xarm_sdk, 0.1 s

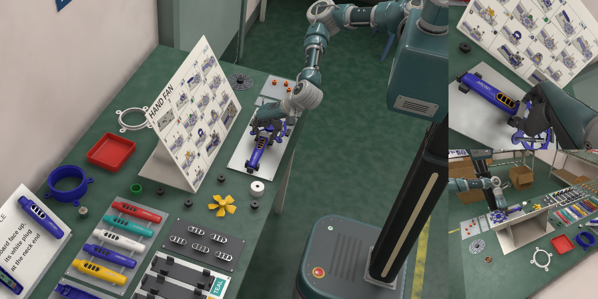R 424 31 791, 0 -1 -100, 100 -2 0, 17, tips 16 25 124, 16 69 125, 6 45 64, -10 43 57, -22 41 52. Base. Camera 194 1232 1963, 20 -67 -72, -94 -34 5
arm.set_servo_cartesian([423.8, 31.1, 791.4, 179.7, 0.7, 88.9])
arm.set_gripper_position(147)
arm.move_thumb(15.8, 25.1, 123.8)
arm.move_index(15.8, 68.9, 125.1)
arm.move_middle(6.4, 44.6, 63.7)
arm.move_ring(-9.9, 42.8, 56.9)
arm.move_little(-22.0, 41.5, 51.9)
base.move(0.0, 0.0, 0.0)

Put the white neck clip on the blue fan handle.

arm.set_servo_cartesian([422.1, 31.0, 783.4, 179.4, 0.3, 88.9])
arm.set_gripper_position(10)
arm.move_thumb(22.5, 72.8, 99.0)
arm.move_index(24.8, 21.5, 97.4)
arm.move_middle(6.4, 44.6, 62.7)
arm.move_ring(-10.0, 43.1, 56.3)
arm.move_little(-21.3, 41.1, 51.4)
base.move(0.0, -0.1, 0.0)
